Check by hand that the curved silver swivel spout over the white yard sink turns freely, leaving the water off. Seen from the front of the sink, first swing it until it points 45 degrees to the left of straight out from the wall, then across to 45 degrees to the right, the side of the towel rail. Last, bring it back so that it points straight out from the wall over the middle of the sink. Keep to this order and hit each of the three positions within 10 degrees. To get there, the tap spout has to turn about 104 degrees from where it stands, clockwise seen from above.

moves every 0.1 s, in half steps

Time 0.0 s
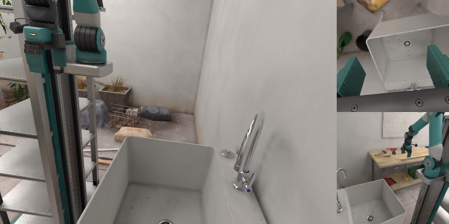C523 R416538396500600500508500600094e417435453

hold
R517506496499500497500
R540516490499500490500
R570526483498502485500
R590534477497502479500
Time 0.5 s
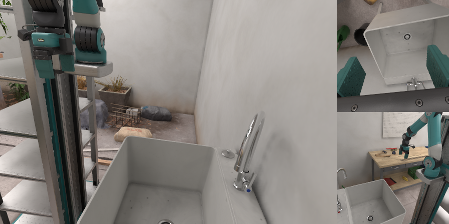C523 R426541393507600499509500600094e418436449

R604538474497502475500
R605538472497500475500
R607538473497500475500
R610540472497502475500
R610538472495502473500
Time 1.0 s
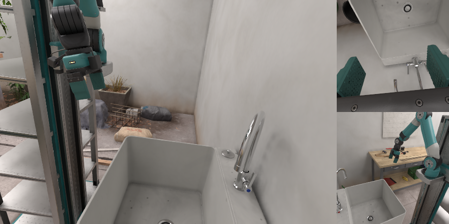C523 R453552386528596497510500599094e424442435

R607536473495502473500
R607536473495502473500
R608538471497502475500
R610536472497500475500
R607534473497500475500
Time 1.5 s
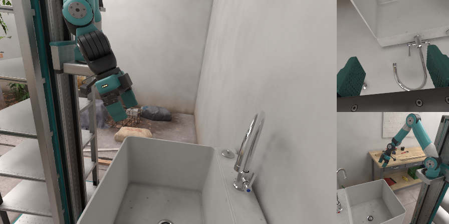C523 R481561379548587494511501599094e434453421

R606534475495502473500
R609536474495502473500
R607534473495502473500
R607532473497502475500
R609532474495502473500
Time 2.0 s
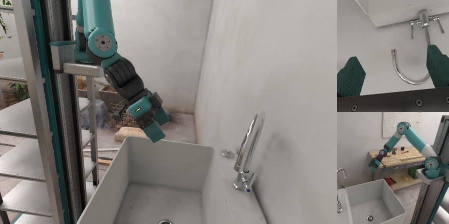C523 R508570373566574491513500599094e446468411

R610532472495502473500
R607530473495502473500
R609528474497502475500
R605526476497502475500
R597522478496502476500
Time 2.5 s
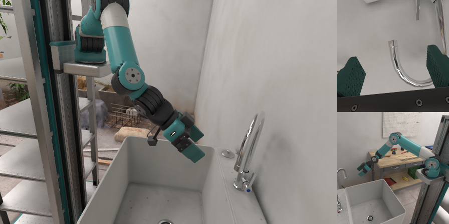C523 R535577367581558488514500599094e459489406

R579514484496500481500
R564508489497500486500
R540504492499500490500
R518502495499502494500
hold
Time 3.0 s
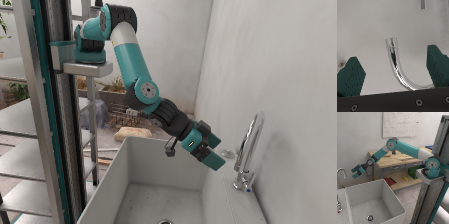C523 R547579364586550487515500599094e465501405

hold
R504500500
R529504495
R558508491
R579510488
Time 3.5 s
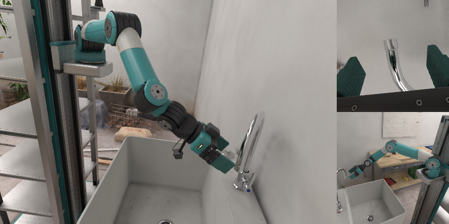C523 R555580363586550487515500599094e468505407

R581508488500502500477
R564508489
R540506492
R517502496
R507500500
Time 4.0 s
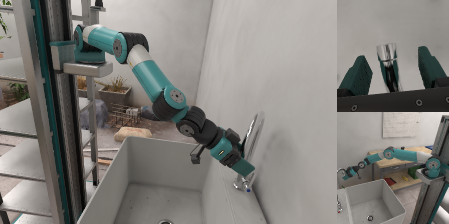C523 R567582361586550487515500599071e474518410

hold
R500500500500500500460
R500500500500500500460
R500500500500500500460
R500500500500500500476
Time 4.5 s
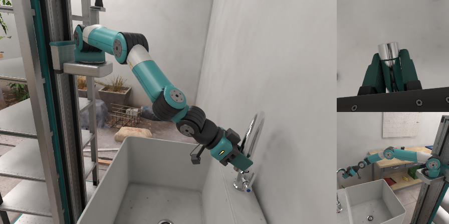C523 R566582361586550486516500599024e474518409

R502500504
hold
R502500504500500500493
R502500504500500500504
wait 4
R488500516502504501500
R470500533502508501500
R451500554503512499500
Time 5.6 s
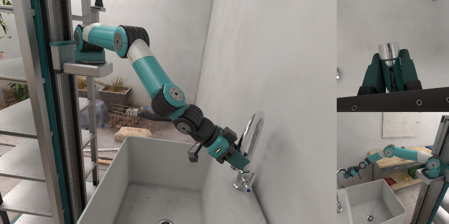C523 R563582363585550483520501598024e474511410

R445500572501512498500
R448500586502512501500
R456500593502510501500
R470500597503508499500
R480500599500508500500
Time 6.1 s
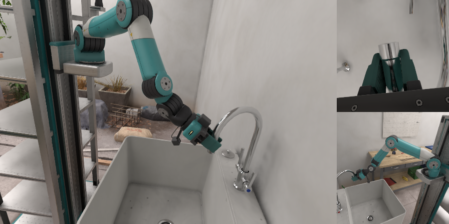C523 R549582382582550472532500595023e475491417

R491500601500506500500
R500500604502506501500
R511502602502506501500
R521502598502506501500
R532502596500504500500
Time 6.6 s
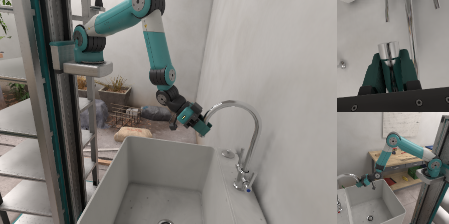C523 R548581406580550466539500592023e484483433

R539502596500504500500
R548502589500504500500
R555502585500506500504
R552502571
R549502557499504502500
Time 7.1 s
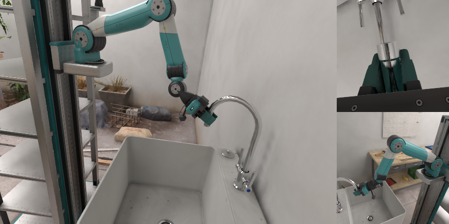C523 R558581427578550463543499590023e495484457

R538502541499502502500
R528500530
R514500516499500502500
hold
hold
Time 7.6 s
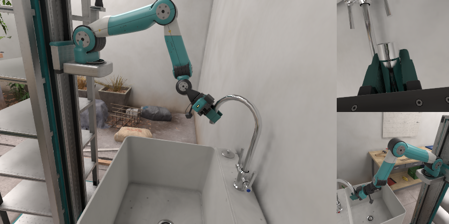C523 R564582433577550461546499589023e497486464

hold
R486500489499496502500
R469500471499494502500
R449502446499494502500
R447500431497494501500
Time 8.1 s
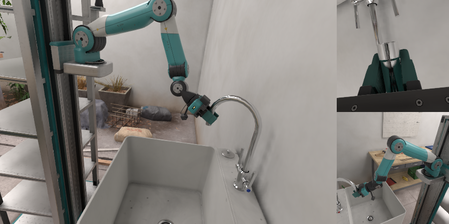C523 R558582427579550464542499591023e495484457

R448500415497496501500
R455500410498496499500
R465500407500496500500
R473502400500496500500
R486502399500494500500
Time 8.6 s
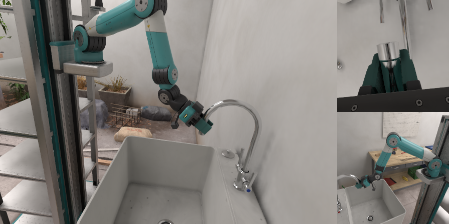C523 R549582405580550468537501593023e485483434

R494502397500494500500
R505500402503494499500
R514500403503492499500
R525500405503490499500
R532500409503490499500
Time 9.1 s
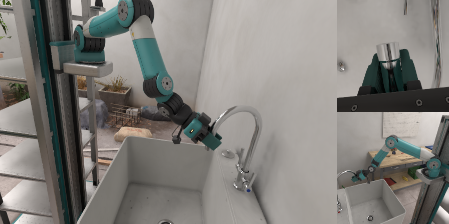C523 R552582380583549475528501596024e476492417

R536500424503492499504
R534500439503494499500
R528500456504496500500
R521500471503496502500
R511500486
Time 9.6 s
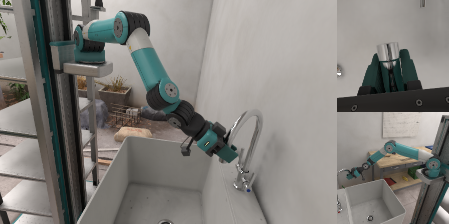C523 R559582368585550482521501598024e474504411

R503500495
hold
hold
R490500512503506499500
R477500528503508499500
R466500550503510499500
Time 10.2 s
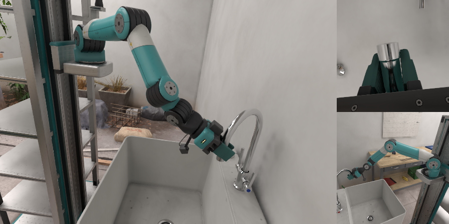C523 R557582371583550477526501597024e474501412

R463500562503508499500
R464500572503508499500
R472500574503508499500
R479500579503506499500
R487500577501506498500
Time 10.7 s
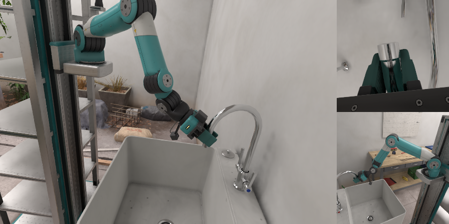C523 R548582389581550470534501594023e477489420

R494500572501504498500
R500500564501502498500
R504500545503502499500
R506500532
R505500518
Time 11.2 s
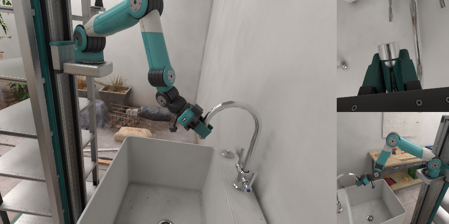C523 R547582400580550467538501593023e482484428

R506500509501498498500
hold
hold
R506500502501498498516
hold
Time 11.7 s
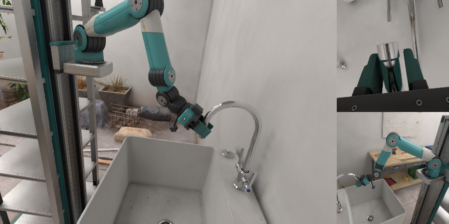C523 R548582401580550467537500593039e482484429

hold
hold
R496498502500500500540
R477490509502500504540
R455478519504500509534
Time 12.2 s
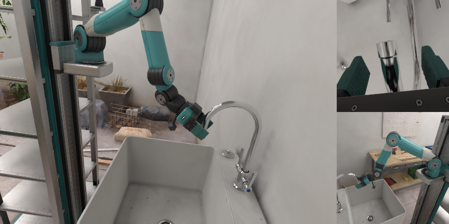C523 R545580402580552468537500593079e482483429

R428466528506500513500
R411460536506500516500
R399454540506500516500
R403456541505500518500
R418462533506500516500
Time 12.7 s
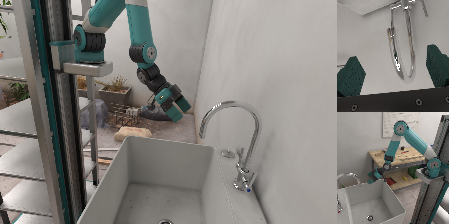C523 R522570412572564471537500593094e470465432

R439472525504500512500
R464486513503500507500
hold
R500502500
hold
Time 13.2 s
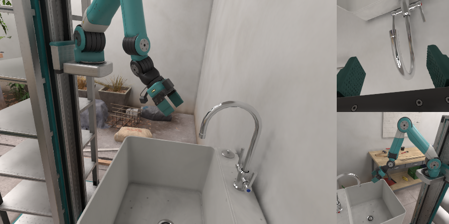C523 R516567414569567472537500593094e465459434

hold
hold
hold
hold
hold
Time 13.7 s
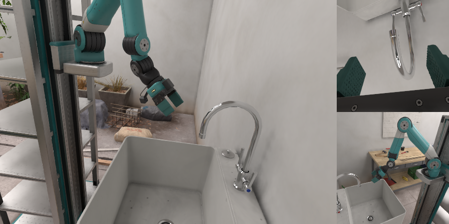C523 R516567414569567472537500593094e465459434

hold
hold
hold
hold
hold
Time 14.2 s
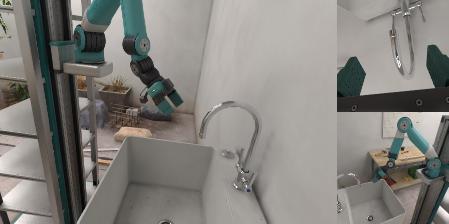C523 R516567414569567472537500593094e465459434

done
